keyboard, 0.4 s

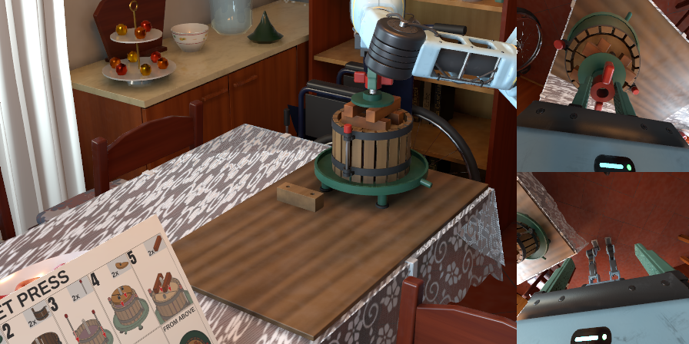R 634 488 2078, 0 100 0, 80 0 60, 110. L 252 622 1824, 1 100 0, -31 0 -95, 38. Base. Camera 906, -1 42 91, 100 3 0

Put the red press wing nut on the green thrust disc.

L> e11 x10
